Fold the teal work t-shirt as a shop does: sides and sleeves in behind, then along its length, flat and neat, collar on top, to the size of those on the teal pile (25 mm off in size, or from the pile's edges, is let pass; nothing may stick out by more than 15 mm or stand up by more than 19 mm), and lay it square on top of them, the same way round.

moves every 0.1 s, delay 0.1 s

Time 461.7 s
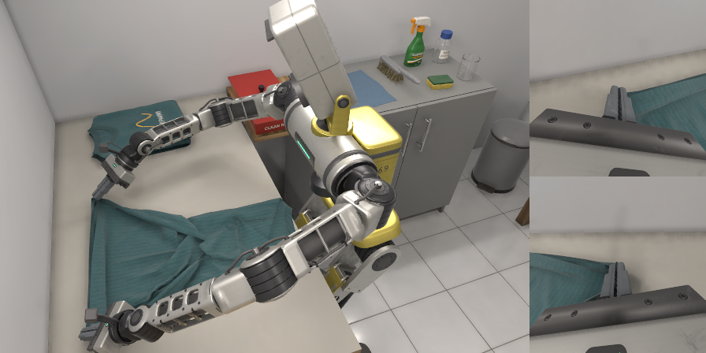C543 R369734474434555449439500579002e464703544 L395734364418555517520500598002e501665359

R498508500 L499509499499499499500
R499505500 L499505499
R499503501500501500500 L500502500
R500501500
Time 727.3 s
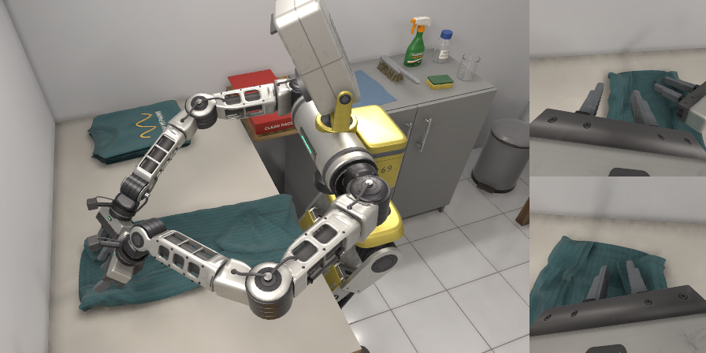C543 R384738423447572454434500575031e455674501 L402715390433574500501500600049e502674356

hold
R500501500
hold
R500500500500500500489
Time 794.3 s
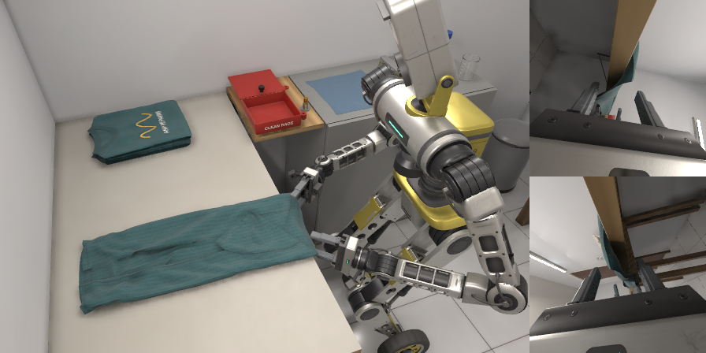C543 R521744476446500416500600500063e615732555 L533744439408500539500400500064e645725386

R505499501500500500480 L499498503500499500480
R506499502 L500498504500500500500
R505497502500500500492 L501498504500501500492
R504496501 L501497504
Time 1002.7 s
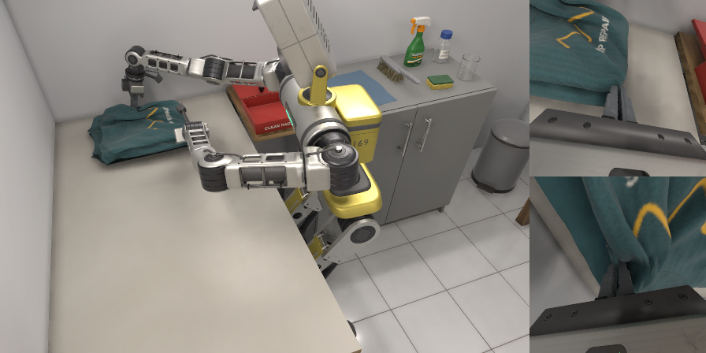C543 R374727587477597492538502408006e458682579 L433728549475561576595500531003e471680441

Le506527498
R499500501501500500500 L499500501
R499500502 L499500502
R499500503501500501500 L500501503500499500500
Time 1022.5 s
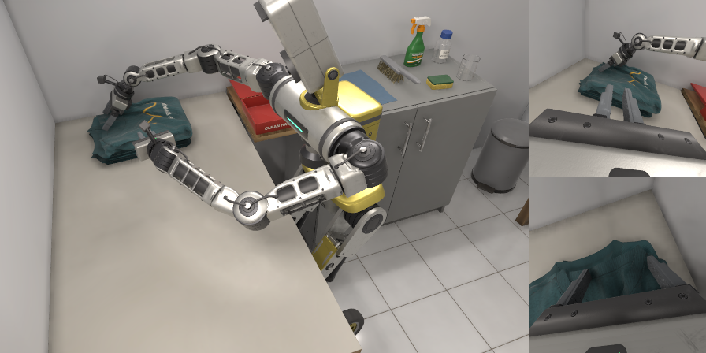C543 R348731574438577483474500596099e453675585 L406698511449521584585500552018e493693423

R493501494499498500500
R494500495
R495501497500499500500
hold
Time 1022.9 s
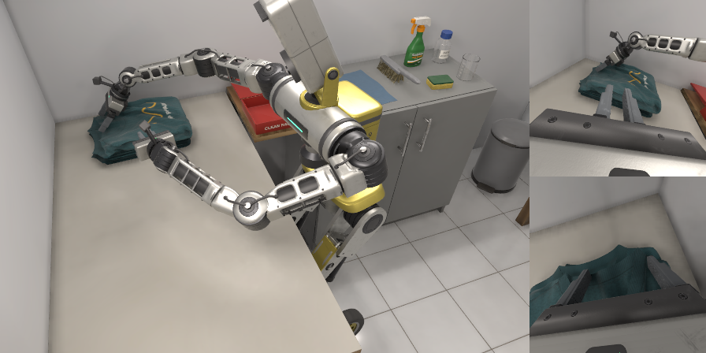C543 R345731572438576481471500596099e450676581 L406698511449521584585500552018e493693423

hold
R500500500
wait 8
R500502500
R499503500
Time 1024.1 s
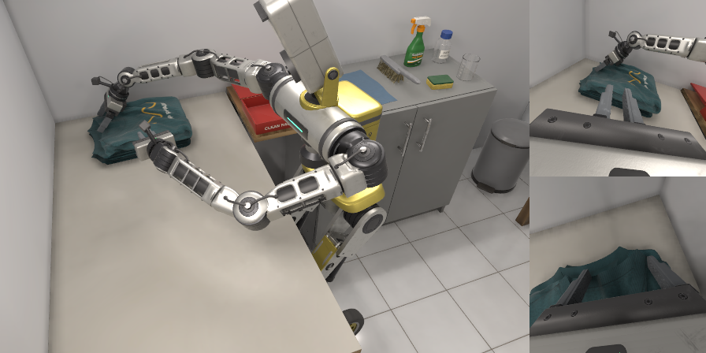C543 R345731572438576481471500596099e450676581 L406698511449521584585500552018e493693423

R498503498
R497503497500499500500
R495503496500498499500
R494503495499498499500
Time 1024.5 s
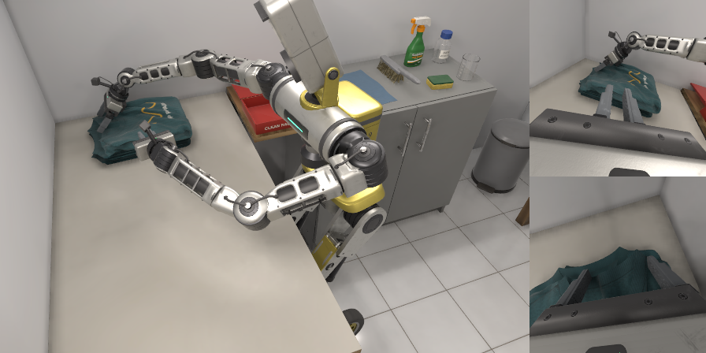C543 R344731571438576482471499596099e448677580 L406698511449521584585500552018e493693423

R494503495
R496503496
hold
R498503497
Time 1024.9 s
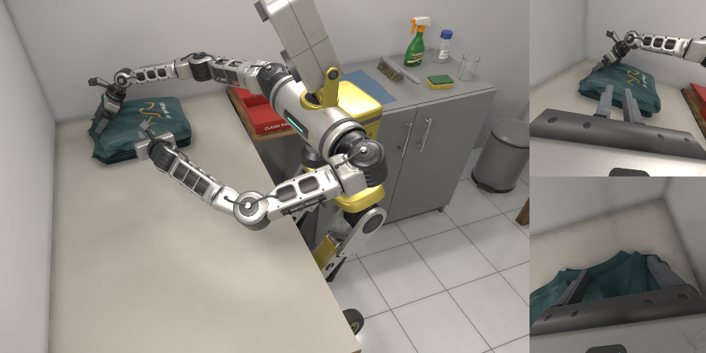C543 R342731571439577481470500595099e447677577 L406698511449521584585500552018e493693423

hold
hold
hold
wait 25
R498503497499498500500
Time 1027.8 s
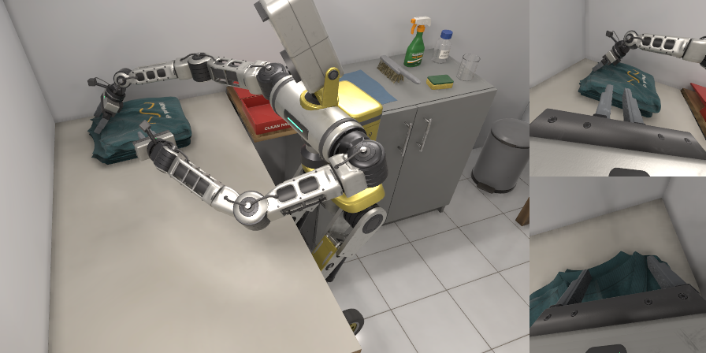C543 R342731570439577481470499595099e447677577 L406698511449521584585500552018e493693423

R496502496
R494502495
R493502495
R495502496
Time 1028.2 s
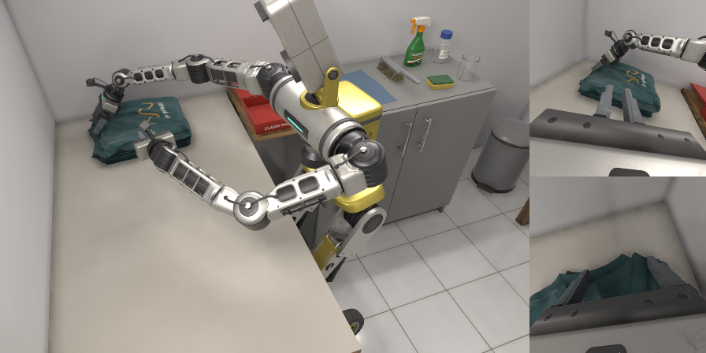C543 R340731570439576480469500595099e444678573 L406698511449521584585500552018e493693423

R497503497
R498502497
hold
hold
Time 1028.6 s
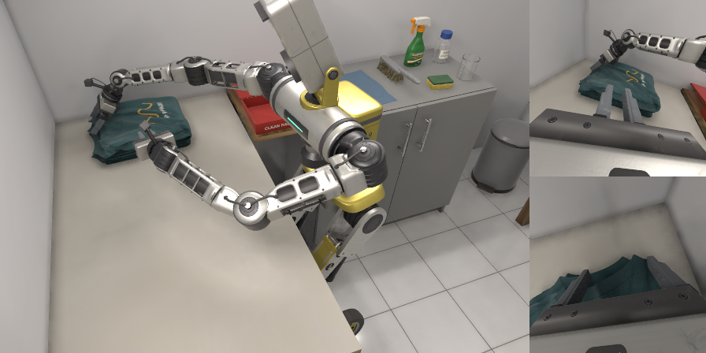C543 R339731569439576480469500595099e444678572 L406698511449521584585500552018e493693423

hold
R500500498
R500497498
R501491499
R502485500500499500500
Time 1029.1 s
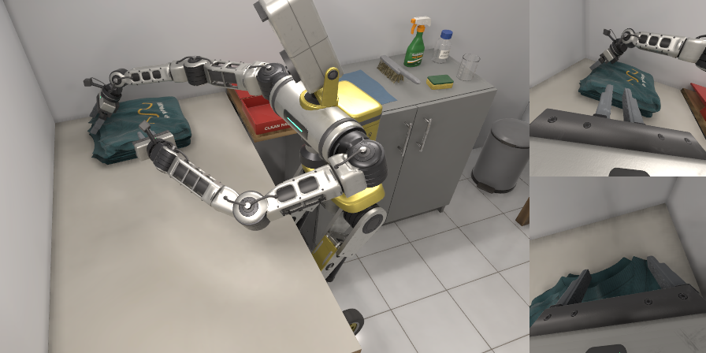C543 R339730569439576480468500595099e444677573 L406698511449521584585500552018e493693423

R502484500
R503484498500499499492
R508478492500498499500
R515473486500496499486
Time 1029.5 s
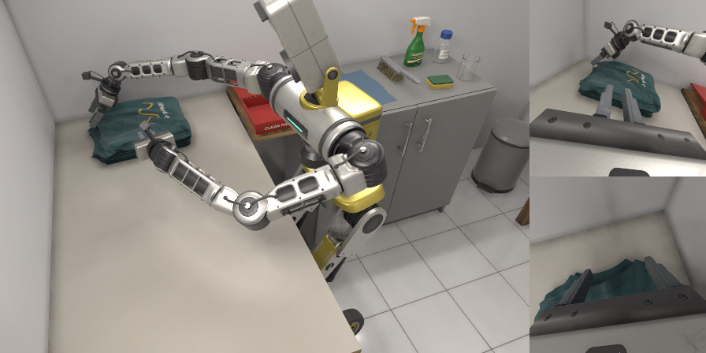C543 R341721567440577478466500594091e446674577 L406698511449521584585500552018e493693423

R523475480501494498500
R527481473501492497485
R528489469501492497500
R529496468501491497489
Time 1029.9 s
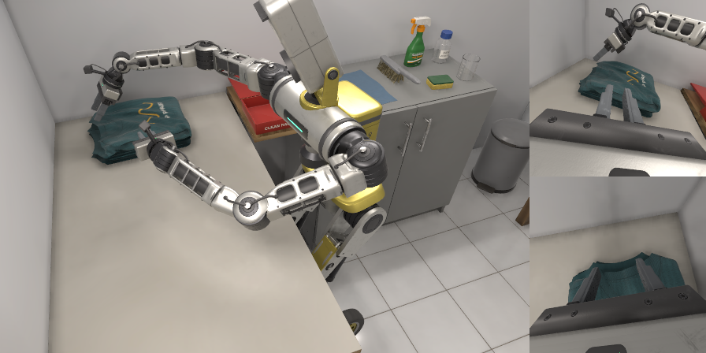C543 R352713556445579474457500590063e453670586 L406698511449521584586500552018e493693423

R528503469501491497500
R525507471501492498500
R518509479501494498500
R510509487500496498500
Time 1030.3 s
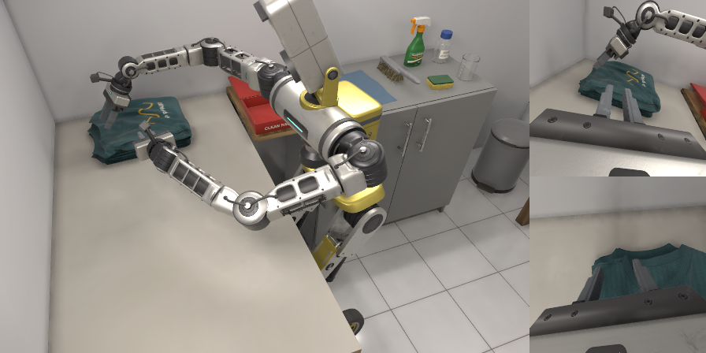C543 R363715544451582470447499585052e456670589 L406698511449521584585500552018e493693423

R504506494500498499500
R501502498500499500497
R500500500500500500497
R500500500500500500497
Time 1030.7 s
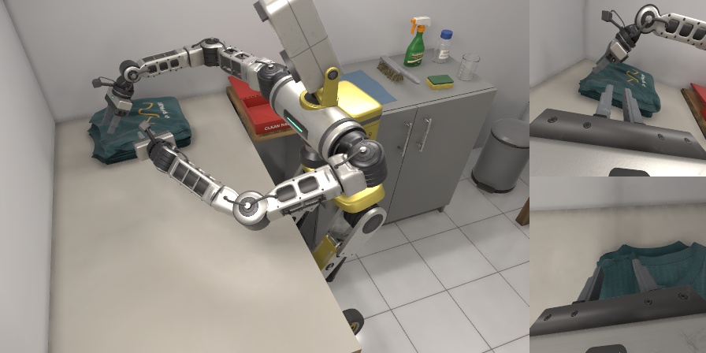C543 R364716543452582469445500584049e456670589 L406698511449521584585500552018e493693423

hold
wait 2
R500507499500498500495
R501515497500496500500
R501521496500495500500
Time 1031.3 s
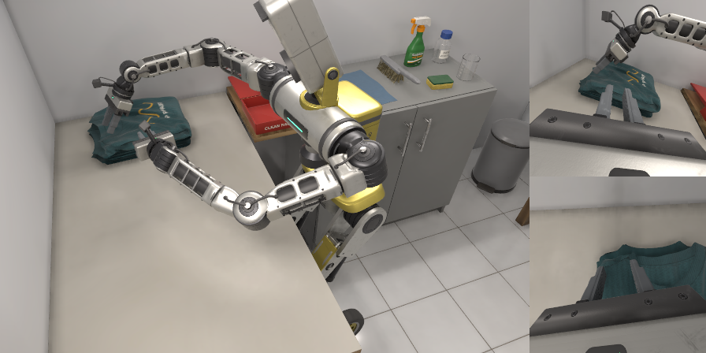C543 R364718542453582468443500582044e456670589 L406698511449521584585500552018e493693423

R500523496500494500500
R499521497500495500500
R499517498500497500500
R500513499
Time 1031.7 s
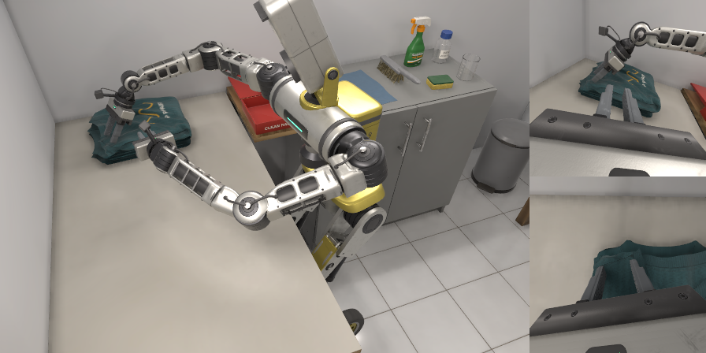C543 R364728541455582464437500578044e454673587 L406698511449521584585500552018e493693423

R500509500
R500505500
R500504500
hold
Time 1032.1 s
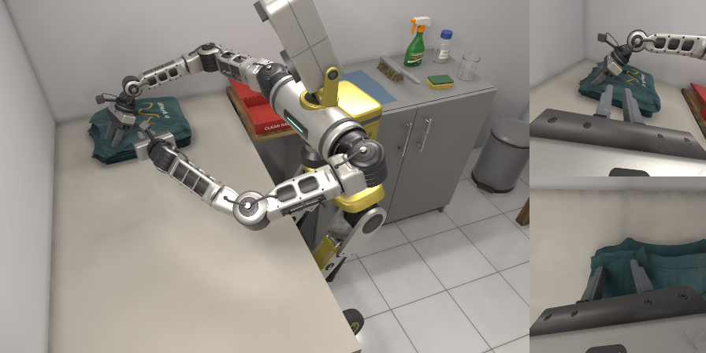C543 R364731540455582464437500578044e454673587 L406698511449521584585500552018e493693423

hold
hold
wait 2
R499502499e497498498
R497502497e495496496
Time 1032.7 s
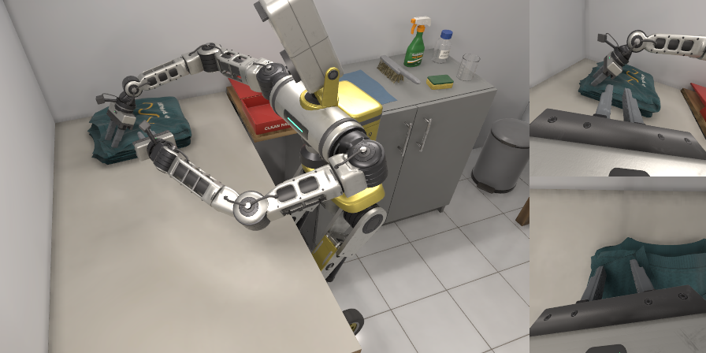C543 R364731540456582464437500578044e454673587 L406698511449521584585500552018e493693423

R495502496e496501495
R494502495e494501494
R494503495e495501494
R494502494
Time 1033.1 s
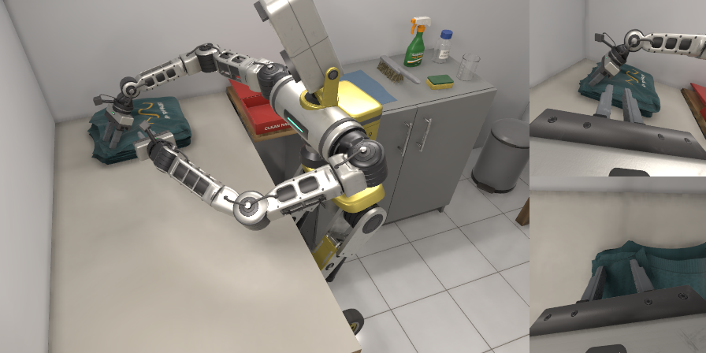C543 R362731539456582464437500578044e452673584 L406698511449521584585500552018e493693423

R495502496
R497501497
R498501498
hold
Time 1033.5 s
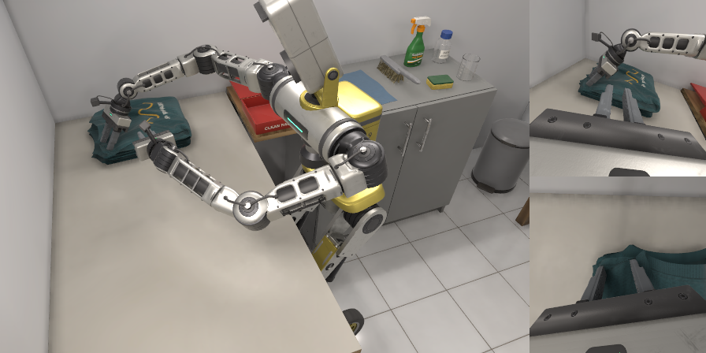C543 R360731537456582464437500578044e451673583 L406698511449521584585500552018e493693423

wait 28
R499502499
R499503499
R498503498
R496503497
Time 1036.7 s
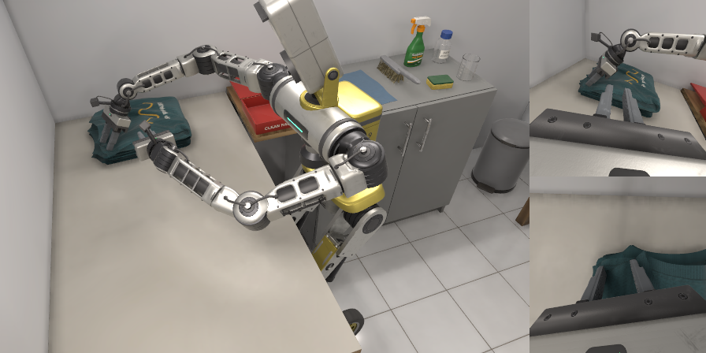C543 R360731537455582464437500578044e450673583 L406698511449521584585500552018e493693423

R495503496
R495502496
R495502496
R495502496
